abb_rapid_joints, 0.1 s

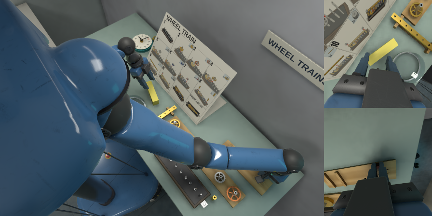R joints 55 32 57 0 -90 -42, 389 -662 23, 0 0 -100, -22 -97 0, 10. L joints -22 2 108 20 -97 -53, 432 -8 83, 7 -40 -91, -98 -18 0, 50. Torso joints 758. Base. Camera -7 -439 955, 37 29 -88, 61 -79 -1
T_ROB_R: MoveAbsJ [55.3,32.3,57.3,-0.1,-89.7,-42.4], vmax, fine, tool0;
T_ROB_R: g_MoveTo 9.9;
T_ROB_L: MoveAbsJ [-21.8,2.2,108.3,20.3,-96.7,-53.2], vmax, fine, tool0;
T_ROB_L: g_MoveTo 49.7;
Set_torso [757.9];
Set_base [0.0,0.0,0.0];

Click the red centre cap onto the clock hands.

T_ROB_R: MoveAbsJ [55.3,32.2,58.1,-0.1,-90.3,-42.4], vmax, fine, tool0;
T_ROB_R: g_MoveTo 0.0;
